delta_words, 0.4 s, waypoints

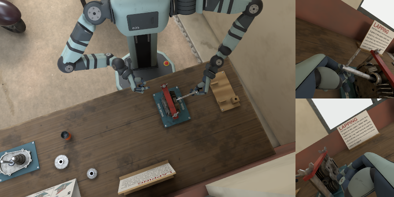R -27 1234 458, 97 17 -16, -16 1 -99, 0, tips 17 37 67, 15 40 104, 5 37 62, -8 34 55. L 198 1228 424, -91 29 -29, -37 -29 88, 0, tips 12 -52 97, 18 -35 102, 4 -24 94, -9 -37 46. Base. Camera 1335, -2 95 31, 100 2 0

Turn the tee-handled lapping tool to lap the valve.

R right 1 down 1 near 1 tipleft 1t500500500i500499500m500500500r500500500 L right 8 up 2 near 10 tipnear 29 cw 8 tipright 9t507480485i496514492m499501499r500500501
